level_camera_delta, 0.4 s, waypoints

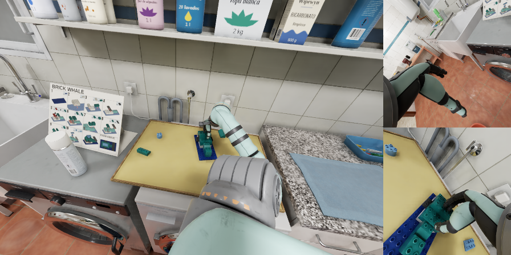R 115 479 570, 0 100 -7, -12 7 99, 40, tips 13 13 105, 20 65 105, 5 66 105. L -524 336 -16, 0 100 0, 91 0 -41, 81, tips 13 10 103, 18 -89 104, 3 -90 105. Base. Head -66 36. Camera 1431, 4 61 79, 100 -7 0

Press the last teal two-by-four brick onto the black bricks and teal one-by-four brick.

R499519498499500500499t500500500i500500500m500500500 L499500499 B500500500
